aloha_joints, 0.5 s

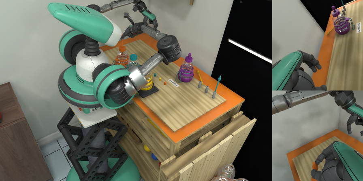R joints 119 6 -102 92 116 -27 55, 367 271 1137, -44 50 -74, 76 65 -1, 3, tips 15 35 124, 16 61 125, 7 44 65, -10 42 59, -22 41 53. L joints 112 47 -106 54 129 -69 -49, 630 327 1095, 0 0 -100, -64 77 0, 40, tips 15 -19 124, 23 -74 125, 6 -74 125, -10 -40 66, -21 -39 59. Torso joints 281. Base. Camera -330 -858 1848, 44 61 -66, 82 -57 2
[1.961, 0.827, -1.853, 0.934, 2.246, -1.200, -0.861, 0.42, 0.015, -0.019, 0.124, 0.023, -0.074, 0.125, 0.006, -0.074, 0.125, -0.010, -0.040, 0.066, -0.021, -0.039, 0.059, 2.076, 0.098, -1.782, 1.601, 2.018, -0.479, 0.959, 0.03, 0.015, 0.035, 0.124, 0.016, 0.061, 0.125, 0.007, 0.044, 0.065, -0.010, 0.042, 0.059, -0.022, 0.041, 0.053, 0.281, 0.000, 0.000, 0.000]

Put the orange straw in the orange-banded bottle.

[1.959, 0.826, -1.853, 0.933, 2.246, -1.199, -0.862, 0.42, 0.015, -0.020, 0.124, 0.023, -0.075, 0.125, 0.006, -0.074, 0.125, -0.011, -0.040, 0.066, -0.021, -0.040, 0.060, 2.038, 0.070, -1.896, 1.629, 1.955, -0.348, 0.990, 0.00, 0.016, 0.041, 0.122, 0.017, 0.055, 0.123, 0.007, 0.044, 0.065, -0.010, 0.042, 0.058, -0.022, 0.041, 0.053, 0.282, 0.000, 0.000, 0.000]
